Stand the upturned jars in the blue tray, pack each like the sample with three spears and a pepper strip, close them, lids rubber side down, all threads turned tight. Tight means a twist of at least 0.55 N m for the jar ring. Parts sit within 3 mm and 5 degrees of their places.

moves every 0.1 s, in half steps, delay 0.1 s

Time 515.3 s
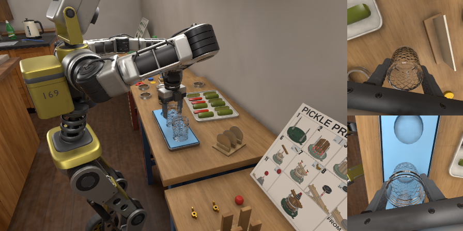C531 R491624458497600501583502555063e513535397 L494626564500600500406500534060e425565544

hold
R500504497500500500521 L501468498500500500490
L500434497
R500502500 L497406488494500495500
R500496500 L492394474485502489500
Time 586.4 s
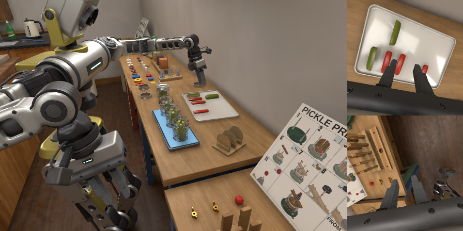C531 R466593322529596496406528480028e383561308 L533616522532595500523492403036e452572555

L522580531
L511560513
L504528505
L500508500500500500500
L498502499
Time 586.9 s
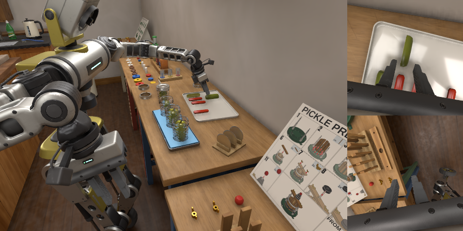C531 R466593322529596496406528480028e383561308 L538630528537593507519500402036e452575554

hold
hold
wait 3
L501522498500500500497
L501542498500502500496
L500540497
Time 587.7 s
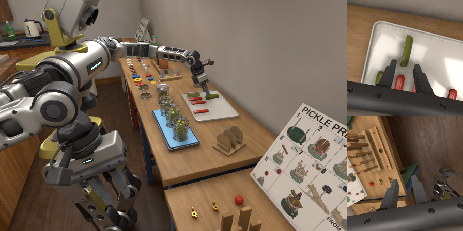C531 R466593322529596496406528480028e383561308 L538634528537593507519500402036e453577553

L500526500
L500512500
L500504500500500500497
hold
L500500500500500500497
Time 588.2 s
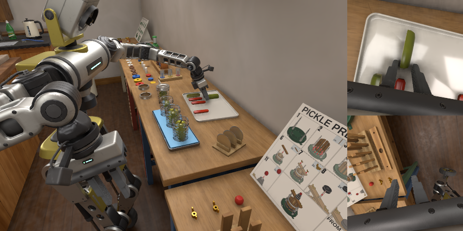C531 R466593322529596496406528480028e383561308 L538638528537593507518500402029e453578553

hold
L500500500500500500497
hold
L500500500500500500497
hold
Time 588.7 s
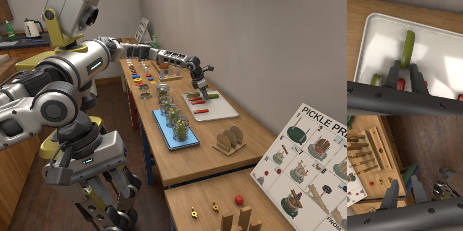C531 R466593322529596496406528480028e383561308 L538638528537593507518500402019e453578553

L500500500500500500497
hold
L500496500500500500497
L500476500
L498450499497498500500
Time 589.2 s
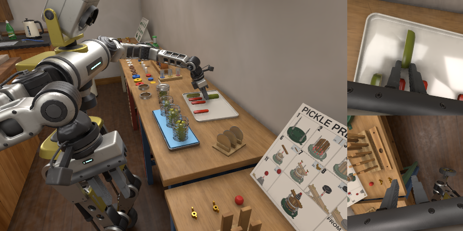C531 R466593322529596496406528480028e383561308 L538638528537593507518500402017e453578553

L495422496484492508500
L490404490468486517500
L480400483456478527500
L468404472448474534500
L459412461446474540500e516480495
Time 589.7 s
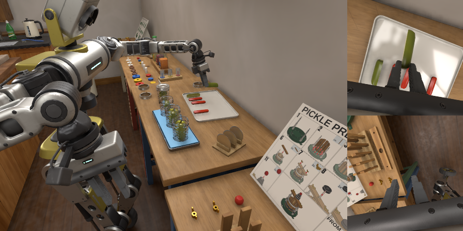C531 R466593322529596496406528480028e383561308 L535617526525596490530482406016e454572554

L450422454448474544500
L440434447453476548500
L433446439455478552500
L428458436457478556500
L425470433462480559500
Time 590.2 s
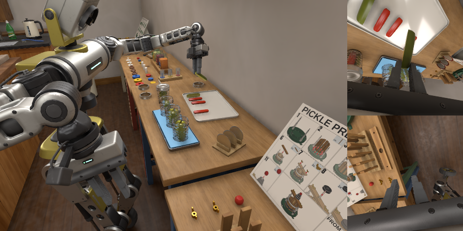C531 R466593322529596496406528480028e383560308 L518595510490582444567464435016e455569554

L422480431465484561500
L420486430466488564500
L421496428470490562500
L423504429476494557500
L431514438486498537500
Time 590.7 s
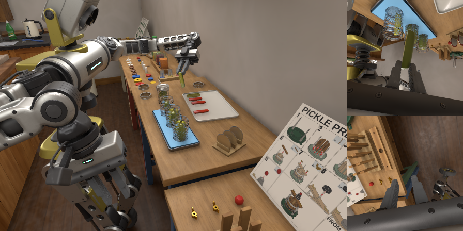C531 R466593322529596496406528480028e383560308 L499590493463550422587489452016e451572556

L445520450493498517500
L468516472
L489508492
hold
hold
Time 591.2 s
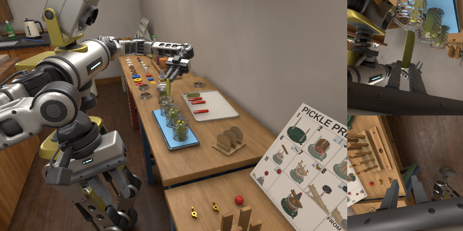C531 R466593322529596496406528480028e383560308 L487593483456537418588501453016e445572558

L500526500
L502552501
L502568501
L502572501
L500558500
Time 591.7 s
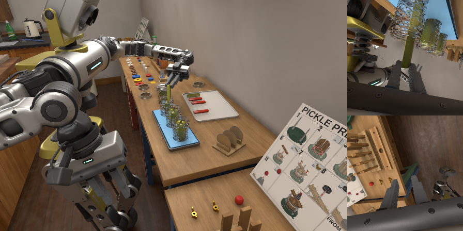C531 R466593322529596496406528480028e383560308 L487603483456537418588501453016e446575557

L500538500
L500520500
hold
hold
hold
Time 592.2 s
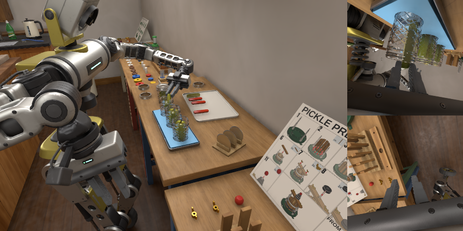C531 R466593322529596496406528480028e383560308 L487612483456537418588501453016e446578556

hold
hold
L500498500
hold
hold
hold
L500500500500502500511
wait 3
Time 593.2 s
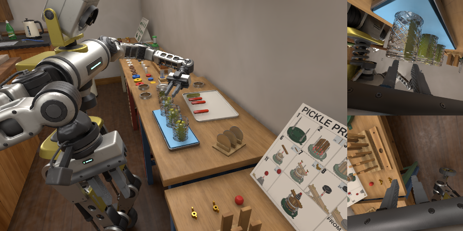C531 R466593322529596496406528480028e383560308 L487612483456537418588501453027e447578556

L502488501501500498508
L502470504502500497500
L507454517507502483500
L516442536517504463500
L526446556525508449500
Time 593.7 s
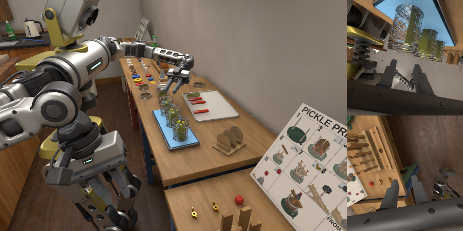C531 R466593322529596496406528480028e383560308 L488606485458542420588497452035e446575557

L533460571528514444500
L536478580531516443500
L536492583534518446500
L536504583536522450500
L537516581538524451500
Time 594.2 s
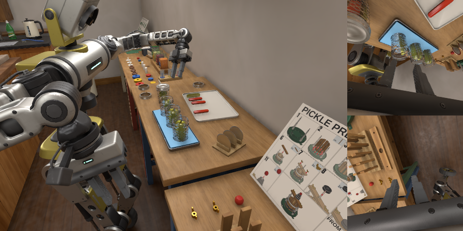C531 R466593322529596496406528480028e383560308 L497596504481578441571470437035e440564561

L535528577541526453500
L533540573544528456500
L531552567547528460500
L525562560549528464500
L521574550545526468500
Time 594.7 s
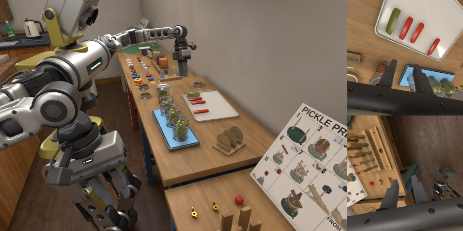C531 R466593322529596496406528480028e383560308 L507605525509597479538477410035e434559563

L516586539540522475500
L513586527529514484500
L508576516512506494500
L504554508
L500524503
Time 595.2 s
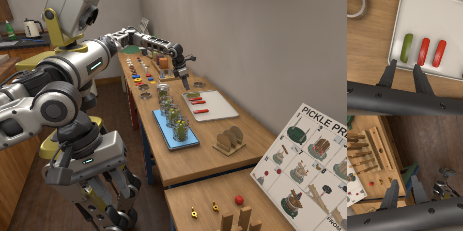C531 R466593322529596496406528480028e383560308 L511627535527596505519500402035e433559563

hold
hold
L500500500
L500504500500500500497
L500522500500500500496
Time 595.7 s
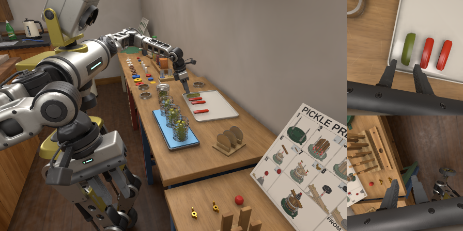C531 R466593322529596496406528480028e383560308 L511630535527596505519500402035e433560563

L500540500
L500538500498500499497
L500526500
L500514500500500500497
hold
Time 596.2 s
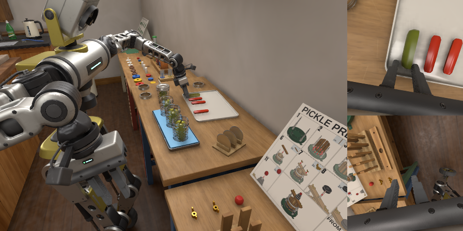C531 R466593322529596496406528480028e383560308 L511638535527596505519499402025e434562562

L500500500500500500497
hold
L500500500500500500497
hold
L500500500500500500497
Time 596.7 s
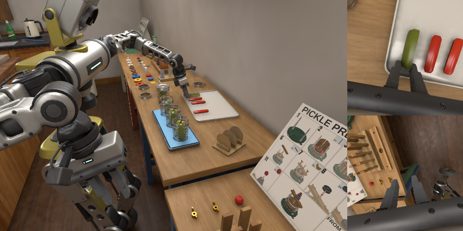C531 R466593322529596496406528480028e383560308 L511639535527596505519500402020e435563562

hold
hold
L500496500500500500497
L501476498
L501450498497498500500
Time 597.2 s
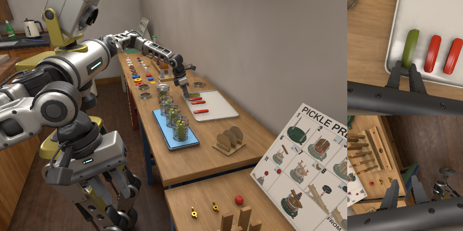C531 R466593322529596496406528480028e383560308 L511638535527596505519500402017e435563562

L497426498484492508500
L493410493470484518500
L490406483457476526500
L487410473448474534500
L480414463447474539500
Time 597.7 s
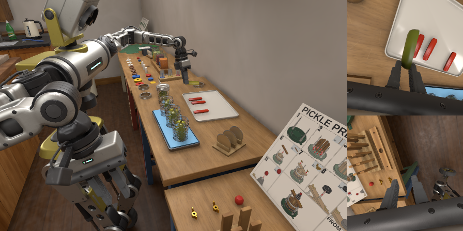C531 R466593322529596496406528480028e383560308 L509615533513598482535479409017e433558563

L474422454450474542500
L467432444453474548500
L462440436456476550500
L459450431459480554500
L457460427460482555500e512508497
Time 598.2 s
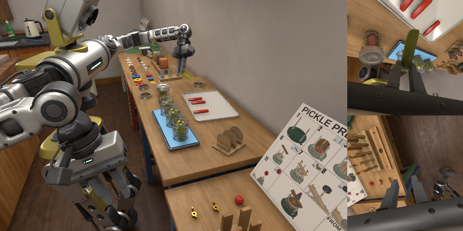C531 R466593322529596496406528480028e383560308 L501596518483578440568465435017e439563561

L455474423463484557500e507506497
L451480420465488559500
L451492418467492560500
L453500419473496554500
L458510428483498534500
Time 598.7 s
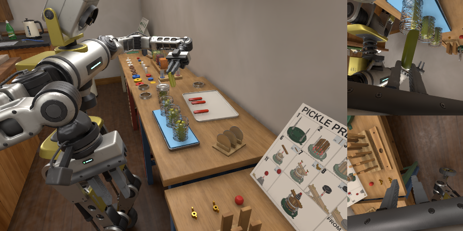C531 R466593322529596496406528480028e383560308 L488590496458537417587492452017e441566560

L465516443491498516500
L481514469
L494506491
hold
hold
L502524501
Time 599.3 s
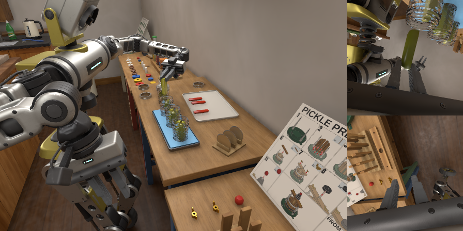C531 R466593322529596496406528480028e383560308 L481593486455527415588500453017e440568560

L502550501
L502568501
L500574500
L499560502
L500538500
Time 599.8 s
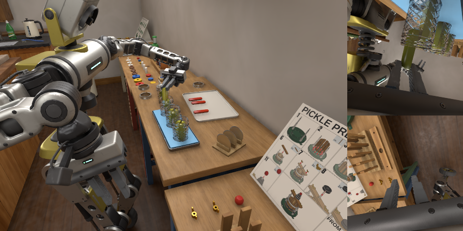C531 R466593322529596496406528480028e383560308 L482606486455527415588499453017e442573559

L500518500
hold
hold
hold
L500498500500502500511
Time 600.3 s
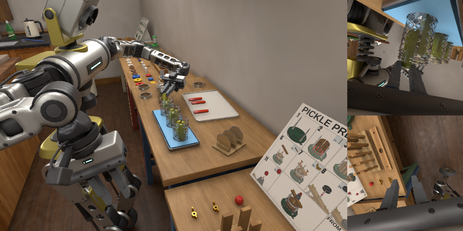C531 R466593322529596496406528480028e383560308 L482612486455527415588499453017e442575558

hold
hold
L500500500
L503492500500500497508
L507474500499502492500
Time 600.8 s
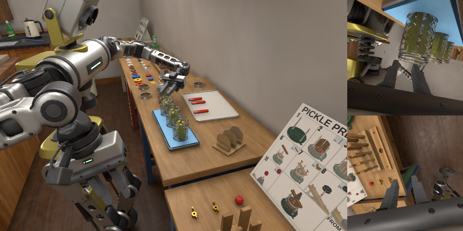C531 R466593322529596496406528480028e383560308 L482611486454527415588499453036e443575558

L518466503496512472500
L532470503488524445500
L542480503482534425500
L544486504481540420500
L544492504481544420500
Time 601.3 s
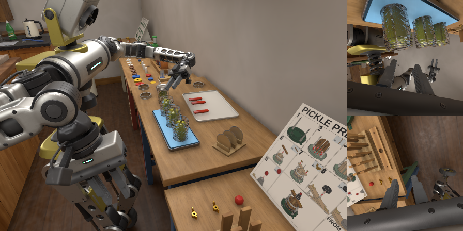C531 R466593322529596496406528480028e383560308 L489604487453540421566457439036e447576556

L545496503480548422500e543512474
L546498504481552424500
L546500504481556427500
L546504504482560430500
L544506504482564433500e543490472
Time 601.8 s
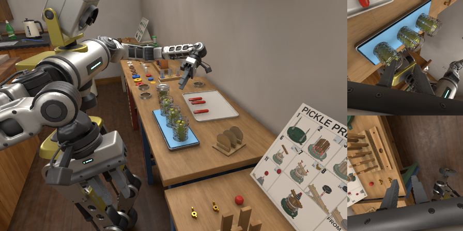C531 R466593322529596496406528480028e383560308 L502603488454561435486423438036e459580548

L544506504482568435500e541472478
L544508504483570438500e540466479
L544512504485574442500e536468477
L544516504485576445500e534464477
L542518503485580449500e532474473
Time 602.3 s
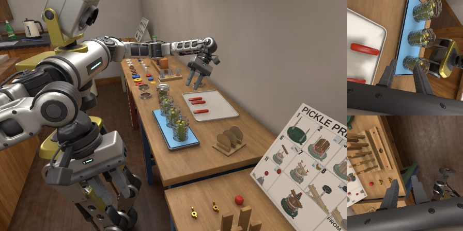C531 R466593322529596496406528480028e383560308 L516606489459580456413451492036e472572540

L541520505487582453500e531480471
L539522504489584457500e526484472
L539524504489586460500e524492470
L535530503490588466500e521496471
L532532503492590470500e518502471
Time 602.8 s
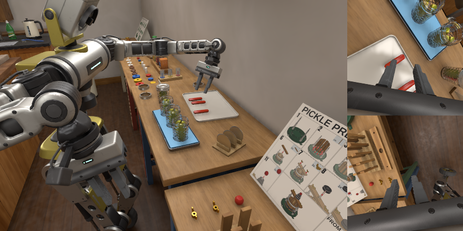C531 R466593322529596496406528480028e383560308 L526612490465590476421485560036e479569533

L530538502493588473500e516506475
L526548502495582479500
L522556504498562486500
L519566501497530493500
L512554501500510497500
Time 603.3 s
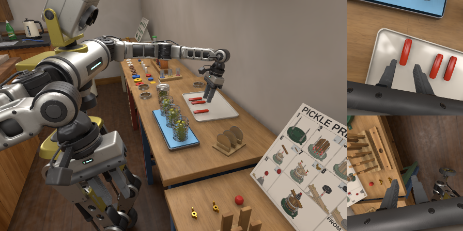C531 R466593322529596496406528480028e383561308 L533625491472596494477500597036e483571526

L504526501
L500504500
hold
hold
L500522500498498499497
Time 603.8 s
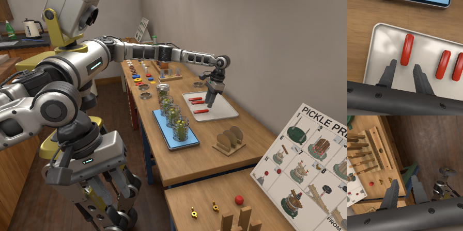C531 R466593322529596496406528480028e383561308 L534630491473596495480500598036e483573524

L500542500
L500540500500500500497
L501526498
L500512500500500500497
hold
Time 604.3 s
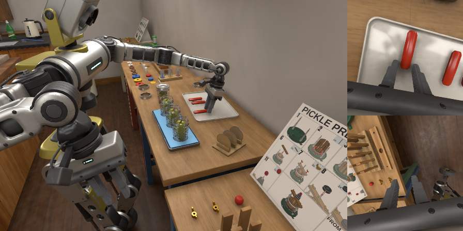C531 R466593322529596496406528480028e383561308 L534639491473596494479500598027e483577523

L500500500500500500497
hold
L500500500500500500497
hold
L500500500500500500497
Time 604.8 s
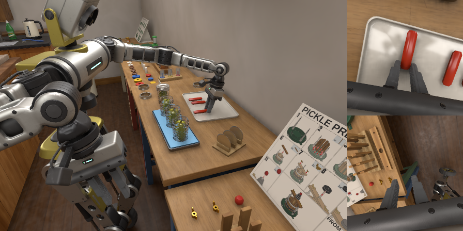C531 R466593322529596496406528480028e383561308 L534639491473596494479500598021e483577523

hold
hold
L500496500500500500497
L500476500
L500452497500496500500
L498434496501476506500
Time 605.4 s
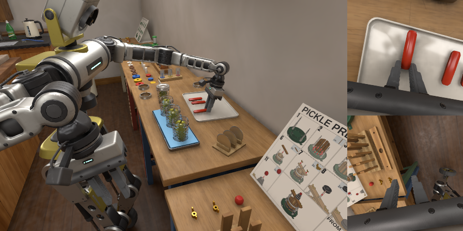C531 R466593322529596496406528480028e383561308 L534636491473596494479500598018e483576523

L495426494502454511500
L493430490503434517500
L491436486504420522500
L488442482506416526500
L486444478508416530500
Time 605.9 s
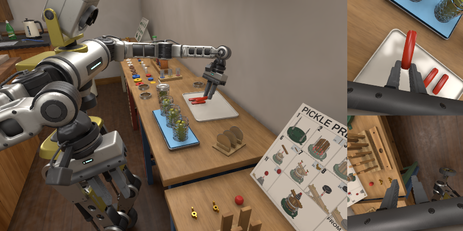C531 R466593322529596496406528480028e383561308 L532616488467592479430491571018e483569526

L481448472510416534500e496478512
L478450469509418539500e494478515
L476454465511420543500
L474460461512422545500
L473464456514424549500
